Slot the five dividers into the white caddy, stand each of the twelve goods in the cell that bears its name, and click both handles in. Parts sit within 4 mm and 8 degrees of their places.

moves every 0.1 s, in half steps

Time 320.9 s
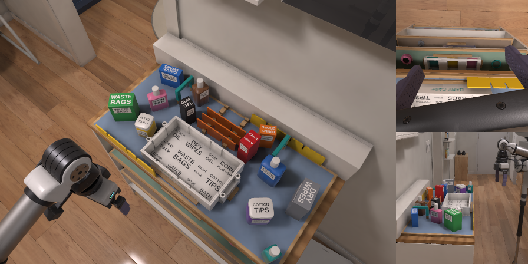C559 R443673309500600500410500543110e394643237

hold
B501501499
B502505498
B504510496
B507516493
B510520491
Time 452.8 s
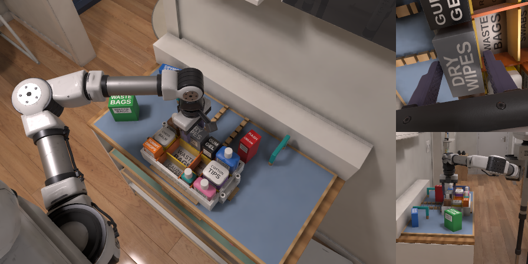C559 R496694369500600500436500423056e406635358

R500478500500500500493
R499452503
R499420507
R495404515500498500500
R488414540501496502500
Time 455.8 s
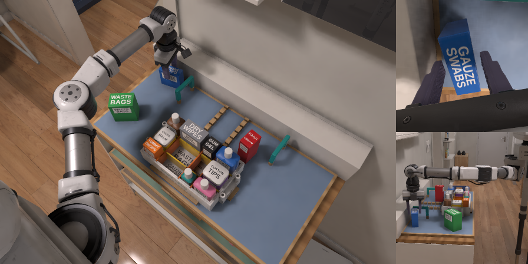C559 R475702440500600501459501409049e421648366

R502504499
hold
hold
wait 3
R500478500
R500448500
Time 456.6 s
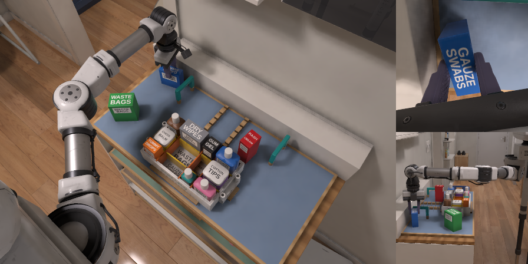C559 R475701440500600501459501409033e421647366

R500406500500498500500
R500382494500494500500
R500370480500482500500
R502378462500468500500
R502404438500444500500
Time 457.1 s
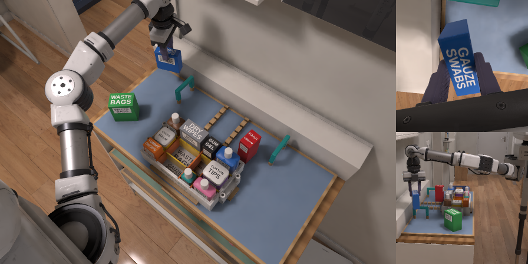C559 R475674436501600501470501405033e423634363

R504432418500426500500
R505454403498414501500
R504462396497408499500
R506466396497406499500
R506468396499406498500e449466461
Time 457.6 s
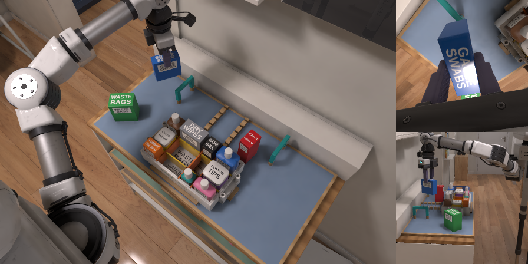C559 R476661413500600501540501409033e409622354

R508470395499406498500e456478467
R505474394497406499500e455492471
R505480394497404499500e461504480
R505488394497404499500e464516487
R506496391498402501500e468512485
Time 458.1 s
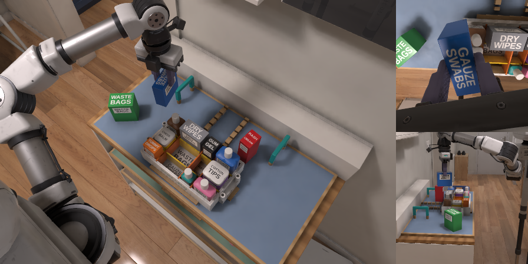C559 R477655386500600501594500467033e398620347

R506500391498402501500e470510485
R506504391500404500500e475508487
R505512394499404498500e476512489
R506528396499406498500e479506487
R506544402497412499500e482516494
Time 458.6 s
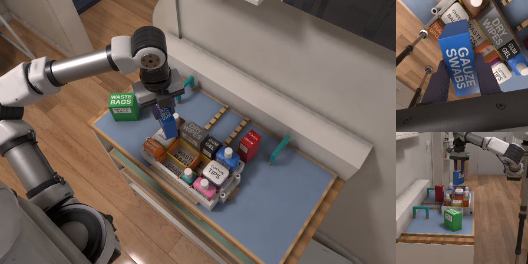C559 R478657362500600502592500540033e391621343

R506568422497430499500e485520500
R505588444497450499500e486524502
R502604469499472498500
R503606486
R501584497
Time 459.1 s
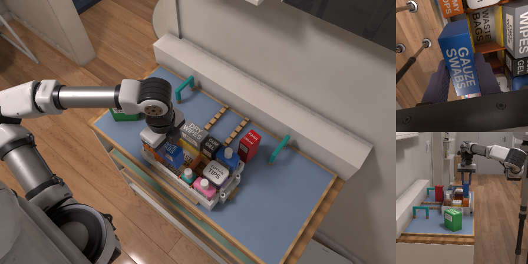C559 R479677347500600501564499577033e388627343

R502556499
R500528500500500500500
hold
R500500500
hold
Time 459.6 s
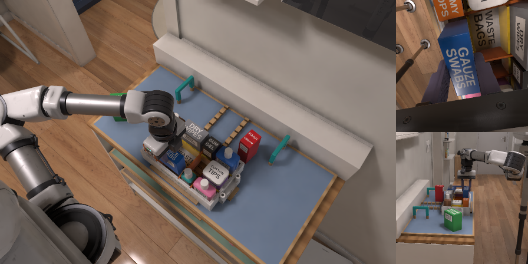C559 R479687347500600501564499577033e388630345

hold
R498506501
R496514502497498499500
R496530502
R498544501
R499554498
